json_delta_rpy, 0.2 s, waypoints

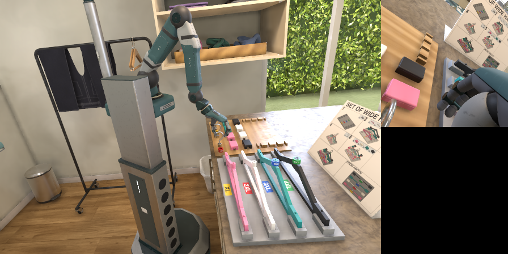R 158 -361 120, 0 0 -100, 23 -97 0, 39, tips 15 20 125, 21 73 126, 4 74 125. Base. Camera -732 -844 603, 73 56 -39, 57 -82 -10

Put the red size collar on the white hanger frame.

{"arm": {"position": {"x": 6.0, "y": 6.6, "z": -32.8}, "rotation": {"roll": 0.1, "pitch": -0.1, "yaw": 0.9}, "thumb": {"thumb_x": 0.5, "thumb_y": -0.3, "thumb_z": 0.1}, "middle": {"middle_x": 0.0, "middle_y": 0.2, "middle_z": 0.1}}}
